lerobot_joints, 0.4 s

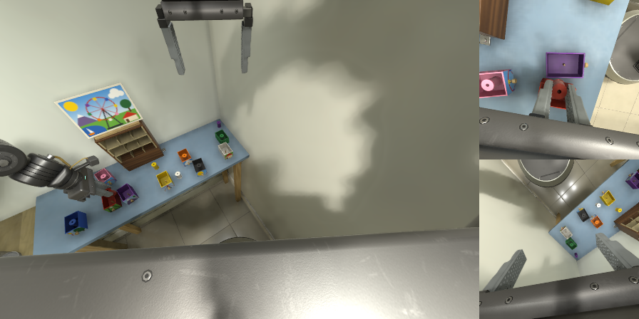R joints 157 -9 -131 89 -29 67 -158, 439 30 514, 0 0 -100, 0 100 0, 110. L joints 90 81 -114 111 -58 -1 -123, 385 490 89, 10 -18 -98, -87 -49 0, 21. Torso joints 733. Base. Camera 120 -3 668, 55 -3 -83, -6 -100 0
{"right_j1.pos": 157.3, "right_j2.pos": -9.3, "right_j3.pos": -130.7, "right_j4.pos": 88.7, "right_j5.pos": -29.4, "right_j6.pos": 66.7, "right_j7.pos": -158.4, "right_grip.pos": 100, "left_j1.pos": 90.3, "left_j2.pos": 80.7, "left_j3.pos": -113.7, "left_j4.pos": 110.5, "left_j5.pos": -57.8, "left_j6.pos": -1.3, "left_j7.pos": -123.2, "left_grip.pos": 19, "t1.pos": 733.5, "forward.pos": 0.0, "left.pos": 0.0, "turn_left.pos": 0.0}

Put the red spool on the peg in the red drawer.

{"right_j1.pos": 157.3, "right_j2.pos": -9.4, "right_j3.pos": -130.8, "right_j4.pos": 88.7, "right_j5.pos": -29.4, "right_j6.pos": 66.7, "right_j7.pos": -158.4, "right_grip.pos": 100, "left_j1.pos": 89.5, "left_j2.pos": 83.9, "left_j3.pos": -113.7, "left_j4.pos": 108.9, "left_j5.pos": -57.6, "left_j6.pos": -0.3, "left_j7.pos": -127.8, "left_grip.pos": 18, "t1.pos": 733.5, "forward.pos": 0.0, "left.pos": 0.0, "turn_left.pos": 0.0}
